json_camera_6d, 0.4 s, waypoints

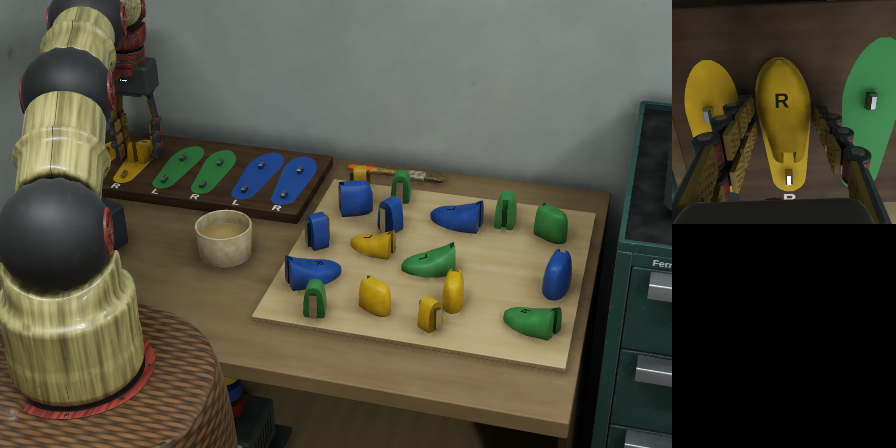R -374 -146 2130, 2 85 53, 96 13 -25, 56. Base. Camera 1822, -2 -85 -53
{"arm": {"position": [-0.374, -0.146, 2.130], "rotation": [0.281, -0.515, 0.810, 0.960, 0.134, -0.247], "gripper": 0.056}, "base": [0.000, 0.000, 0.000]}

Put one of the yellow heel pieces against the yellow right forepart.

{"arm": {"position": [-0.364, -0.180, 2.093], "rotation": [0.281, -0.515, 0.810, 0.960, 0.134, -0.247], "gripper": 0.059}, "base": [0.000, 0.000, 0.000]}
